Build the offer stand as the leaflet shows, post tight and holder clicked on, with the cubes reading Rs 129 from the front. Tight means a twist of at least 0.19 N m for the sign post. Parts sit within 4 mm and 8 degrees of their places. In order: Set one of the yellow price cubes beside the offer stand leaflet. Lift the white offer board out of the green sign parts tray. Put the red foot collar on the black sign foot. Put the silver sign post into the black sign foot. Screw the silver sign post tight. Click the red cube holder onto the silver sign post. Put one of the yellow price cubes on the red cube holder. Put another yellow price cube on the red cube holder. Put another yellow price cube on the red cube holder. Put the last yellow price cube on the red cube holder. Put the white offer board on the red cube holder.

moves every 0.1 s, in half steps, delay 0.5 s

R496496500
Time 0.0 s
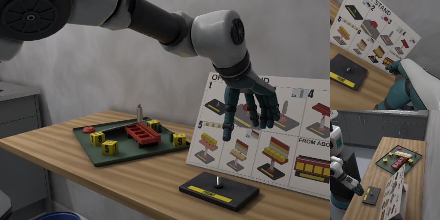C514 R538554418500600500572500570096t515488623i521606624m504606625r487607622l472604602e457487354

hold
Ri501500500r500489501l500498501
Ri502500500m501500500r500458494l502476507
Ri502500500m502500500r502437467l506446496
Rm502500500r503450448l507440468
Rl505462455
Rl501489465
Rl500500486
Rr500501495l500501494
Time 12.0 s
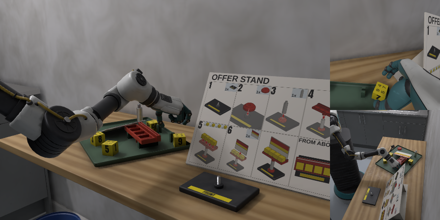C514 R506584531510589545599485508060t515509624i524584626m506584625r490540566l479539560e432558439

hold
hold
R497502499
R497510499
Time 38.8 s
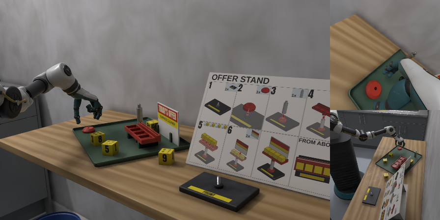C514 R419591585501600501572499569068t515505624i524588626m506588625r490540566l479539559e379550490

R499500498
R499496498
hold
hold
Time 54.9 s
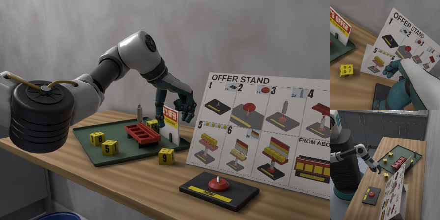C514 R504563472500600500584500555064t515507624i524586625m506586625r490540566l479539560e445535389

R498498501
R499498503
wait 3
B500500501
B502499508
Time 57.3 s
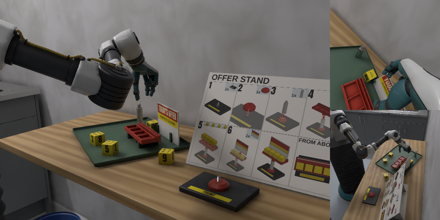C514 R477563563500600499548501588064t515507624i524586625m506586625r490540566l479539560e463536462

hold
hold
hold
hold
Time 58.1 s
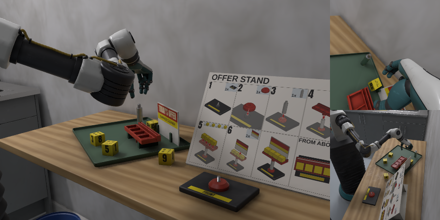C514 R473563569500600500545500589064t515507624i524586625m506586625r490540566l479539560e463536468

R487532604t500504500i500495500m500495500r500500501
R486536620t500504500i500495500r500500501l500500501
R486534615501498497500t500504500i500495500m500495500
R489528598t500504500i500496500
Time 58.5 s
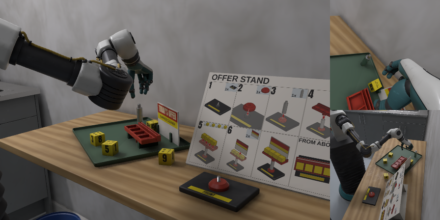C514 R473563571500600500545500589060t515509624i524584625m506583625r490540566l479539560e460540472

R494518567t500499500i500499500m501500500
R497508541t500504500i500498500m500498500r500500499l501500499
R499502516t500503500i500499500m500499500
Rt500504500i500497500m500498500
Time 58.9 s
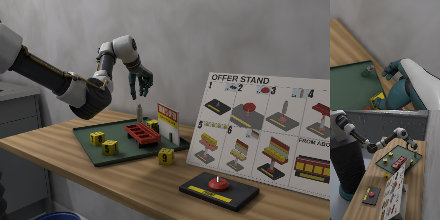C514 R472569588499600499545501589050t515513624i524579625m506578625r490540567l479539560e440550495

Rt500501500i500499500m500501500
Ri500501500m500501500
Ri500501500
hold
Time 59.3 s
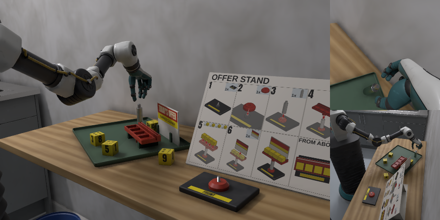C514 R471574603499600499544501590045t515516625i524576626m506576625r490540566l479539560e428544510

hold
R498494496
hold
hold
hold
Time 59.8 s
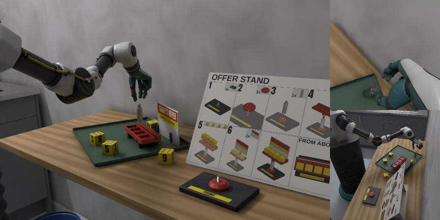C514 R471574604500600500544500590041t515519625i524575626m506575625r490540566l479539559e428544511

R498502496
R498510496
R497522495
R497530495
R497538495
R500542496
R498538496
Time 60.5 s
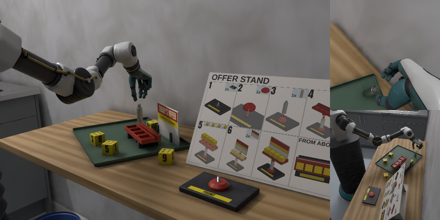C514 R471574604500600500544500590041t515519625i524575626m506575625r490540566l479539559e428544511

R498528496
R496518497
R498510496
hold
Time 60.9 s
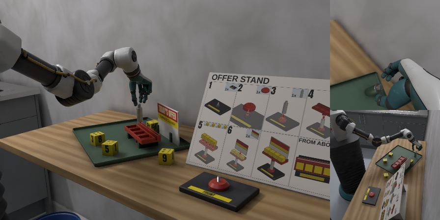C514 R471580604500600500544500590041t515519625i524575626m506575625r490540566l479539559e427546510

hold
hold
Rt500505500i500495500m500495500
hold
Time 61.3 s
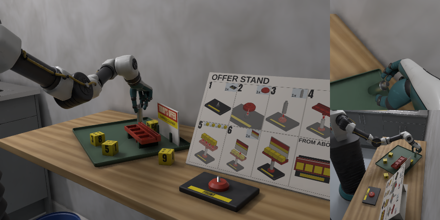C514 R471587603500600500544500590041t515519625i524575626m506575625r490540566l479539559e427547509

Rt500505500i500495500m500495500
Rt500505500i500494500m500495500
Rt500504500i500495500m500495500
Rt500505500i500494500m500495500
Rt500505500i500494500m500495500
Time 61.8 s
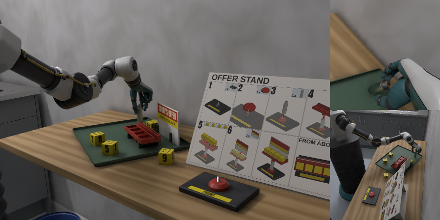C514 R471588603500600500544500590039t515520625i524574626m506574625r490540566l479539559e427547509

Rt500505500i500496500m500495500
Rt500500499i500500499m500495500
Rt500503499i500496499m500499500
Rt501510497i499493498m500498498r500500499
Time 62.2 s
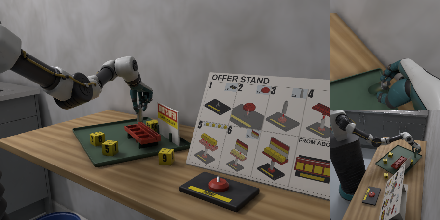C514 R471588603500600500544500590025t515527625i524566626m506567625r490540566l479539559e427547509

Rt501517496i499491498m500495497r500500497l500500498
Rt501515496
R496490497r500500497l501500497
R496480497t502514496r500500497
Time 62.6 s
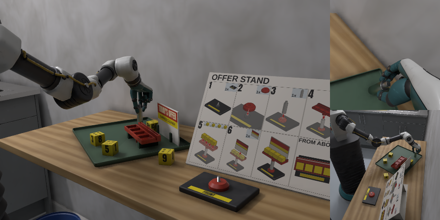C514 R471588603500600500544500590020t515528625i524564626m506562626r490540566l479539559e427547509

R500460496501494502500i498491497r500500497l501501498
R505440491504486503500t502515496r500500497l500500498
R508424480504472503500t502516495i498490497m500494497r500500497l500500498
R509418472504456505500t503518495m499493497l500500498
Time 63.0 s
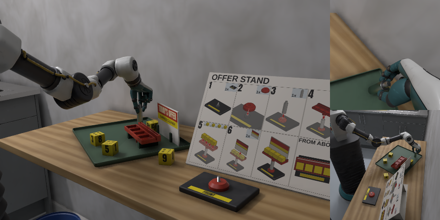C514 R471588603500600500544500590017t515530624i525563626m506562625r490540563l479539558e427547509

R505418464505444506500t503518494i498489497r500501498l500501498
R499422461509434505500
R491432458511430504500r499501499l500501499
R484440457512430501500
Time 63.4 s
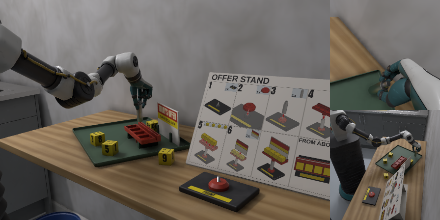C514 R471582603499600500541500591017t515530624i524562626m506562625r490540560l479540555e429546508

R479448457512430501500t502517495r499501499l500501499
R475458457514430502500
R474466455517432503500
R472474451518432505500i497488496r500502499
